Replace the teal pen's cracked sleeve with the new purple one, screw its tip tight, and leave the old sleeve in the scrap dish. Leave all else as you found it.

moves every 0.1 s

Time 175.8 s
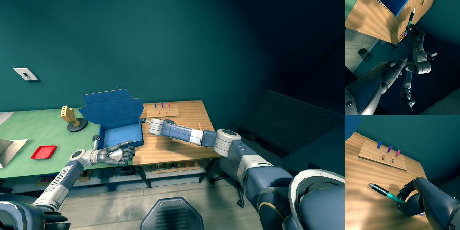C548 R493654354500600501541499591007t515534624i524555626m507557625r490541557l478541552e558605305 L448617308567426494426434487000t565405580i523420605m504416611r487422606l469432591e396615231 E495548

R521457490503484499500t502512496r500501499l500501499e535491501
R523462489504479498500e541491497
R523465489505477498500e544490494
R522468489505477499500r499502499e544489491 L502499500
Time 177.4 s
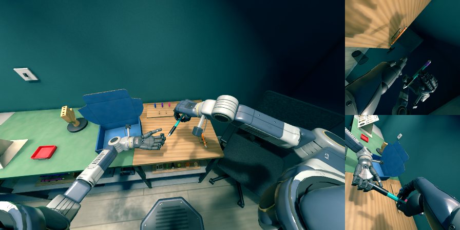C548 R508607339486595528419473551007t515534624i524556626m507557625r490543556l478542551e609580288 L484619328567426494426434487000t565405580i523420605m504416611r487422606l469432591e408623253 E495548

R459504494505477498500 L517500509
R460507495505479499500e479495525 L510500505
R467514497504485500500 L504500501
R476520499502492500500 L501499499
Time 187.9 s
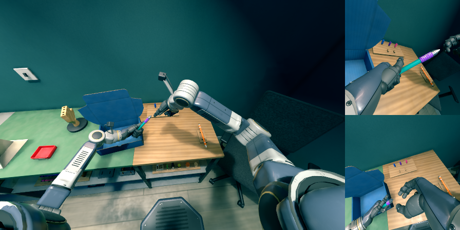C548 R483604345429571494540546580021t515529624i524565626m507565625r490540566l478539559e574593309 L463643339589541482487485402000t554400578i523454557m505456553r488458552l471456558e399617246 E495548

R493506498481519498500e475493511 L495504500509499506500
R493506499482518498500e476494509 L497502500505499504500r500499499
R494506499482518498500e477495507
R494506498482518498500e478495506 Li500499499
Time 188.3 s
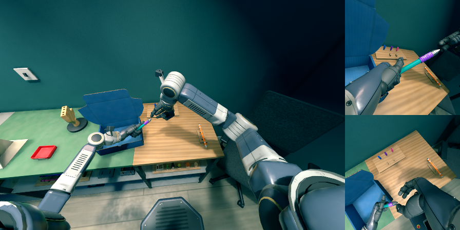C548 R480607345429571495560564549021t515529624i524565626m507565625r490540566l478539559e564590313 L461644339586549487489493401000t554400578i523454557m505456553r488458551l471456558e400618243 E495548

R495505498484516499500
R496504499487513499500 Lr500499499
R498502499491509499500 L501499498501500500500
R499501499495505500500
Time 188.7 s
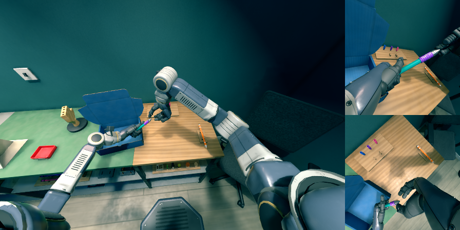C548 R478609345429571495568570523021t515529624i524565626m507565625r490540566l478539559e557589314 L461644339586549487489493401000t554400578i523454557m505456553r488458551l471456558e400618243 E495548

R500500498498502500500
R501500499
hold
hold
R498502497501501500500i500499500
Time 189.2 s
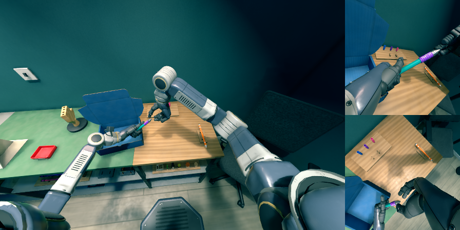C548 R477609345429571494569570519021t515529624i524565626m507565625r490540566l478539559e556589314 L461644339587549488489494401000t554400578i523454557m505456553r488458551l471456558e400619243 E495548

R495504495t501505499i499497499m500497499r500500499l501500499
R492507495501501501500t501500500i500499500m500499500r500499500l501500500
R491510496t500504499i500498499m500498499r500500499
R492509497t500498500i500501500m500501500r500500501
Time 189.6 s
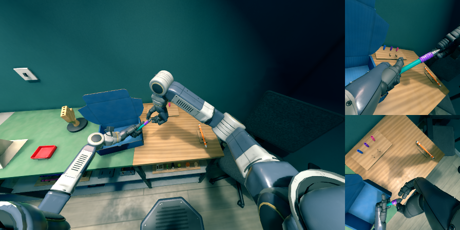C548 R474612344429570496568570519018t516531624i524563625m507563625r490540566l479539559e554591313 L461644339587549488489494401000t554400578i523454557m505456553r488458551l471456558e400619243 E495548

R494506498
Rt500498501i500501501m500501501
hold
R501500499
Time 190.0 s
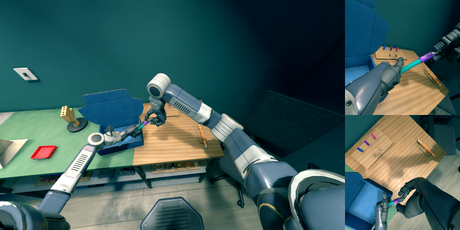C548 R472614344429570496569570519020t515530624i523564625m507564625r490540566l479539559e553592313 L461644339587549488489494401000t554400578i523454557m505456553r488458551l471456558e400619243 E495548

hold
Rt500505500i500495500m500495500
R501499498501500499500t500506500i500494500
Ri500494500m500494500
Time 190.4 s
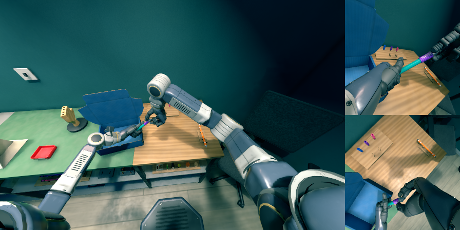C548 R472614343429571497569570519012t515533625i524560626m507561626r490540566l479539559e553592313 L461644339587549488489494401000t554400578i523454557m505456553r488458551l471456558e400619243 E495548

R502499498t500505500i500493500m500494500
R502499498t499500500i500498500m500494500
Rt500505499i499496499m500498499
Rt501514495i498493497m499495497r500500498l500500498 Li500499500m500499501r500500501
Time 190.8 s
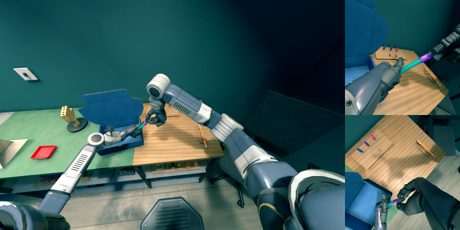C548 R472614343430571497569569519009t515533625i524558627m507556626r490540566l479539559e553592313 L461644339587548488489494401000t554400578i523454557m505456553r488458551l471456558e400619243 E495548

Rt502522491i498489495m499493495r500500497
Rt502518493i498491496m499493496r500500497l501500497
Rt502516494i498489496r500500497 Lr500499501
R501499499r500500497l501500498 Li500499498m500498499r499499497l500500499
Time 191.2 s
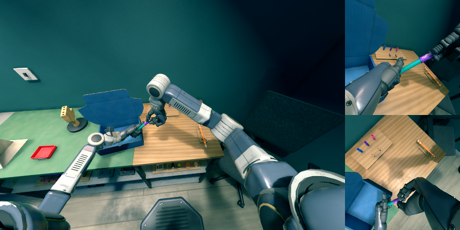C548 R472614343430571497569569519005t515537624i524558626m506556625r490540563l479539557e553592313 L461644339587549488489494401000t554400578i523454557m505456554r488458552l471456558e400619243 E495548

Ri498488496r500500497l500500498
hold
R501499499502499500500t501516494i497488496m500493497r500500497l500500498 Lt499500500
R502499499511490501500t501517494l500501498 Li500499499
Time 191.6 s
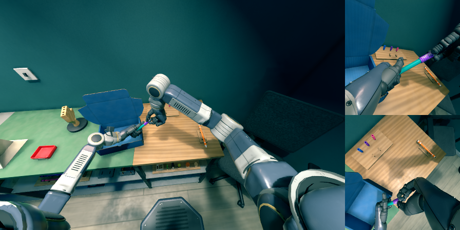C548 R472614343430571497569569521005t515537624i525557626m506556625r490540560l479539554e553592313 L461644339586549488489494401000t554400578i523454556m505456553r487458550l471457557e400618243 E495548

R503500499521479502500r500501497l500501498e521504497
R503500499525475501500t501518493i496488495l500501498
R503499499526475501500t501519493i496486495 L501499499
R502499499524477502500t501521492i496484494r500501499l500501499 Li500499500m500499501r500500501
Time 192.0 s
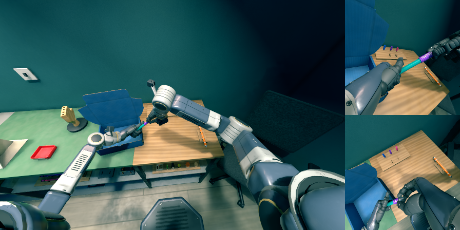C548 R472614343430571498553554565003t517537624i524559626m506552623r490541557l478541552e563595311 L461644339586549488489494401000t553400578i523454557m505456553r487458550l471457557e400618243 E495548

R501500499521479502500t500519493i497484494m500499500e526505491 Lt501500500
R501500499519480501500t499520492i497482493m500499500r499501499l500501499
R501499499518482501500t498521491i497481492r499501499 Li500499500m500499501r500499501
R501499499517483501500t497520491r499502499 Li500500498m500499498r500499498
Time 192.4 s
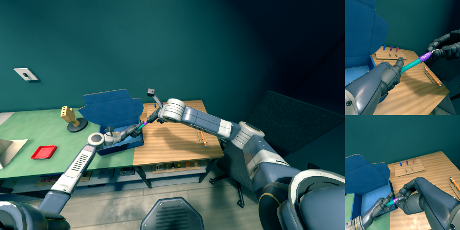C548 R472615343430571498531534589001t519539624i525559627m505551623r490541556l478542551e573597307 L461644339587549488489494401000t554400578i523453557m505456554r487458551l471457558e400619243 E495548

R502499499516484501500t496519492i495481492 Li500499500m500499501r500500501l500499500
R502499500516484501500e520503490
R502500500516484501500t498518492i495486495m500495497 Lm500499501
R501500500516484501500 Lm500499501
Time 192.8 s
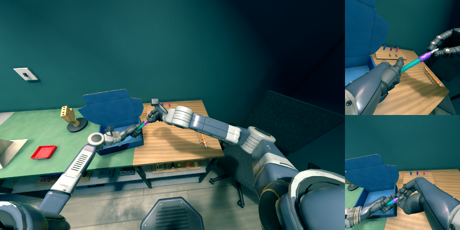C548 R473615343430571498504507600000t520541623i527558626m505550623r490543556l478542551e582599302 L461644339587549488489494401000t554400578i523453558m505456555r487458552l471456559e400618243 E495548

R501499500516484501500e518498491 Lr500499501
R501499499516484501500t496511496i495488496m501500500 Li500499500
R501499499517483501500t496512495i495487495
R501500500519481501500t496514494i495485494e518481500
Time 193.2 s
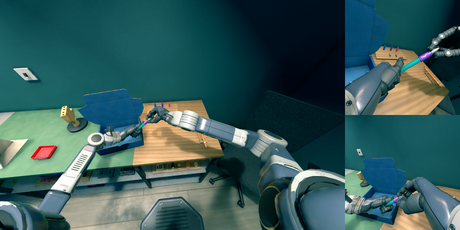C548 R472615344430571498479482596000t521541623i526561627m505548622r490543556l478542551e589598298 L461644339587548488489494401000t554400578i523453559m505456556r487458553l471456559e400619243 E495548

R501500500520479501500t495512495m500502501 Lt501500500i500500497m500499497r500499495l500501498
R501499499520479501500 Lt504502501
R501498499520479502500m500504501 Lt505502501
R500499500520480502500t495514494i496483494m501503501 Lt506503502
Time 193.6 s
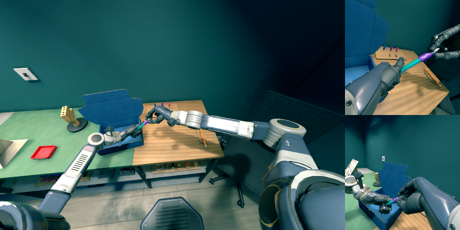C548 R473615344429571498451454574000t521542623i525561627m505547621r489543556l478542551e595582302 L461644339587548488489494401000t557401578i523454557m505456553r488458550l471457557e400619243 E495548

R500499500519482501500t495516493i496482493m501502501 L500500499t507503502
R500499499511489500500t495517493i496481493 Li500499500m500499501r500500501l500499500
R500498499503496500500
Rm500504503 Li500499499m500498499r500499499l500500499
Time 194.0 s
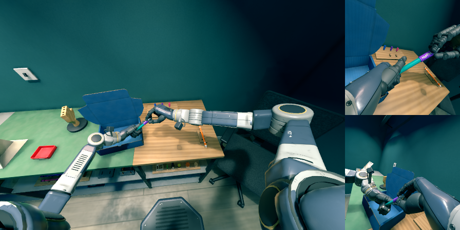C548 R473615344429571498441442556000t521542623i526561627m505546621r489543556l478542551e594572306 L461644339587548488489494401000t564404580i523454557m505456553r488458550l471457558e400619243 E495548

hold
hold
Li500499500m500499501r500500501l500499500
R500499499506494500500
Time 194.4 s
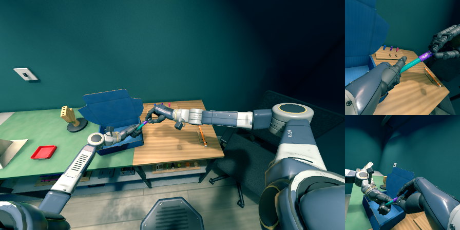C548 R473615344429571498441442556000t520542623i526561627m505547621r490543556l478542551e594571306 L461644339587548488490494401000t564404579i523454557m505456553r488458550l471458558e400619243 E495548

R499499500517483500500
R499499501523476501500 Lm500499501r500500501
R499499500525474501500t497517493i495483494m500499499 Ll500499500
R499499499525475501500 Li500499500r500499501
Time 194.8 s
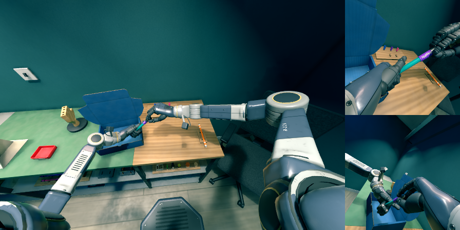C548 R472615344430571498430431515000t521545622i525556626m505545620r489543556l478542551e587563311 L461644339587548488490494401000t564403579i523454557m505456554r488458551l471457559e400619243 E495548

R499499499523477501500
R500499499516483500500
R500499499507492500500i496489496 Li500499498m500498498r500499498l500500497
Rm501500501 Lr500499496
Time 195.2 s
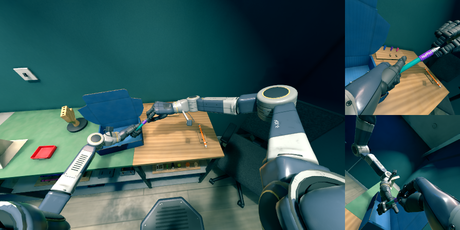C548 R473615344430572497430431481000t519548621i524552625m505545620r490543556l478542551e581561314 L461644339587547488490494401000t564403579i523454557m505456554r488458552l471456559e400619242 E495548

hold
R499499499i498490496
Rt499509495i498492496m500500501r500500501l500500501
R498499499t497498500i499501499m500507503r500500503l500500503
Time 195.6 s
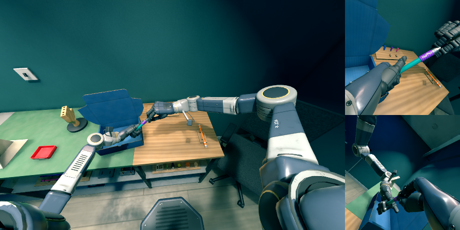C548 R473615345430571497430431481000t518549621i524549624m506546621r490543556l478542551e581561314 L461644339587547488490494401000t564403579i523454556m505456552r488458549l471457557e400619242 E495548

Rt499485503i501511501m501514504r500498507l500499505
Rt498481504i501512502m501514504r500498508l501498504
R500497498i502514502m501518505l501499503
R503494498i501512502m501518504r500499503l500500503 Lr500499498
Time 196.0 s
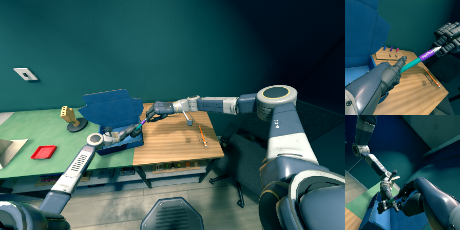C548 R473615345430572497430431481008t515533624i524557624m506555623r490541564l478540556e581561314 L461644339588546488490494401000t565403579i523454556m505456552r488458549l471457557e400619242 E495548

R505490499t500497500i500512501m501517503r500500502l500500502
R508486499i499511502m501514503l500500502
R507487498495505501500i499511502r500500501
R504492499487514500500i499509502
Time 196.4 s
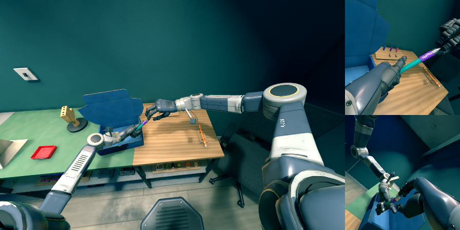C548 R476611345430571497430430485025t515530624i524568626m507572626r490541566l478540558e585558312 L461644339587547488489494401000t564404579i523454556m505456552r488458549l471457557e400619242 E495548

R502496499479522499500i500499500m500495499l501499501 Ll500500499
R501498498472528498500i500494499m499492498
R500500498469532498500m499492499
R500500498468533498500
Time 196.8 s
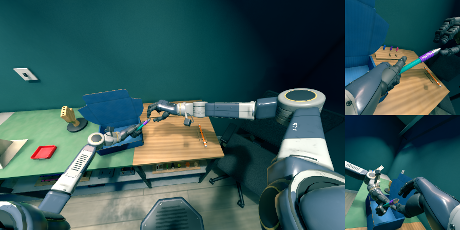C548 R476610345430572497432435533022t515530624i523566626m506567625r490540566l479539559e594561307 L461644339587548487489494401000t564404579i523454556m505456552r488458549l471458556e400619243 E495548

R500500498468533498500m500498500
R500500498469533498500i500499500e506554486
R500499498469532498500
R500499500469533497500
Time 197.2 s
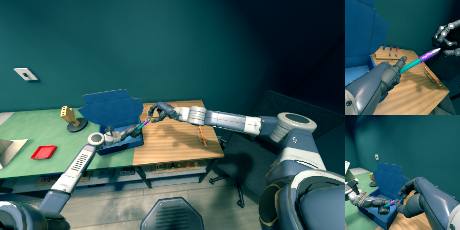C548 R476609344430571497467472590019t515530624i523564625m506564625r490540566l479539559e596581302 L461644339586549487489494401000t564404579i523454556m505456552r488458549l471458556e399619243 E495548

R499501500468534497500e470522512
R499501500468534497500
R499500500468534497500e462495523
R499500500468534497500
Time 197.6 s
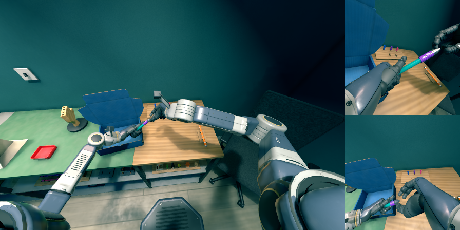C548 R476610344430571497518521596019t515530624i523564625m506564625r490540566l479539559e583586308 L461644339587549488489494401000t564404579i523454556m505456552r488458549l471458556e400619243 E495548

R499500499468533497500e460489519
R498500499467533497500
R498500500469532498500e464491512
R499500500471530498500
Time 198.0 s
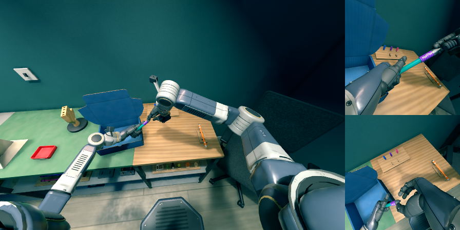C548 R475610344430571497559560555019t515530624i523564625m506564625r490540566l479539559e566583315 L461645339587549488489494401000t564404579i523454556m505456552r488458549l471458556e400619243 E495548

R498501499476525498500
R494506498484516499500
R492509499492508499500
R492508499
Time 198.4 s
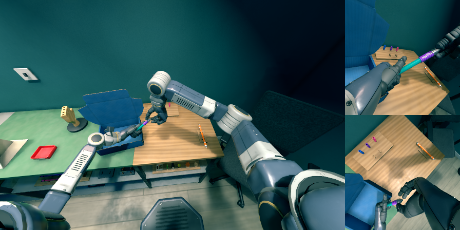C548 R473613344431572497570569520019t515530624i523564625m506564625r490540566l479539559e557583317 L461645339587549488489494401000t564404579i523454556m505456552r488458549l471458556e400619243 E495548

R495505499
R499502499
R500500499
hold
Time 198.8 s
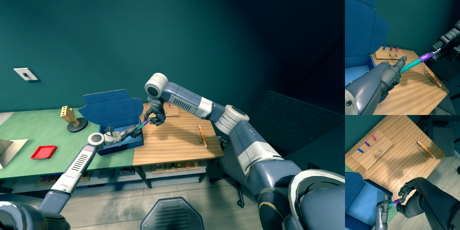C548 R471614344431572497570568520019t515530624i523564625m506564625r490540566l479539559e556584317 L461645339587549488489494401000t564404579i523454556m505456552r488458549l471458556e400619243 E495548

hold
R502498497500501500500t500504500i500496500m500495500
R502497496500501499500
Rt500504500i500495500m500495500
Rt500504500i500495500m500495500
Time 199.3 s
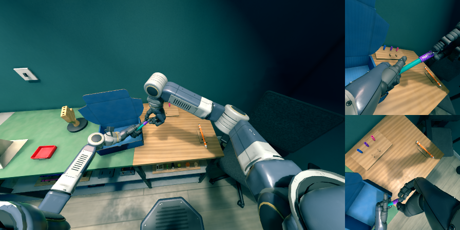C548 R471614343431573497571568519011t515533624i523560625m506559625r490540566l479539559e556583317 L461645339587549488489494401000t564404579i523454556m505456552r488458549l471458556e400619243 E495548

Rt500504500i500495500m500495500
Rt500499500i500500499m500497500
Rt501509497i499496498m500497498r500500499
Rt502519493i498492497m500493496r500500497l500500497
Rl501500497
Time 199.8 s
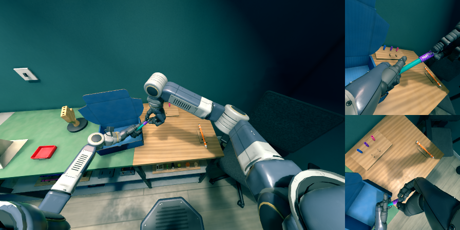C548 R471614344431573497571568519007t515535624i524558625m506557625r490540565l479539559e556583317 L461645339587548488489494401000t564404579i523454556m505456552r488458549l471458556e400619243 E495548

Rt501516494r500500497
Ri499491497m499492496r500500497l501501498
Rt501516494l500500498
R501499499502498501500t501517494i498491497m499491496r500500497l500500498
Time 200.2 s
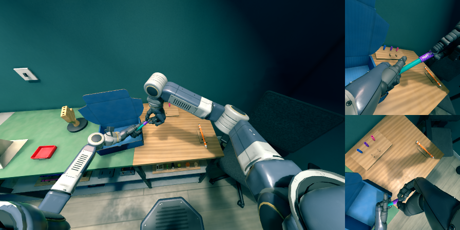C548 R471614343431573497571568519006t516536624i524557625m506557625r490540562l479540556e556583317 L461645339587549487489494401000t564404580i523454556m505456552r488458549l471458556e400619243 E495548

R501499499511489501500r500500497l500500498e511498500 Li500499499
R502500499520479501500t501518494m500491496l500501498
R502499499524475501500t501518493i498490496r500501497l500501498
R502499499525474502500t501515495i498491497m500494497l500501498 Li500499500m500499501r500500501l500500501
